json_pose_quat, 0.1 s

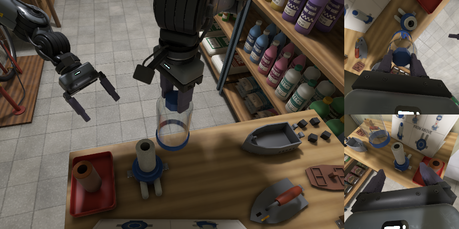R 249 -176 232, 66 47 -58, 58 -81 0, 94. L 364 9 351, 0 1 -100, -90 -43 0, 46. Base. Camera 670 -84 710, -58 17 -79, 23 97 4
{"right": {"position": [0.249, -0.176, 0.232], "rotation": [0.140, -0.847, -0.271, -0.435], "gripper": 0.094}, "left": {"position": [0.364, 0.009, 0.351], "rotation": [0.001, -0.846, 0.533, 0.002], "gripper": 0.046}, "base": [0.000, 0.000, 0.000]}

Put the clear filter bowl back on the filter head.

{"right": {"position": [0.228, -0.196, 0.251], "rotation": [0.140, -0.847, -0.271, -0.436]}, "left": {"position": [0.368, -0.033, 0.354], "rotation": [0.000, -0.846, 0.533, 0.001], "gripper": 0.036}}
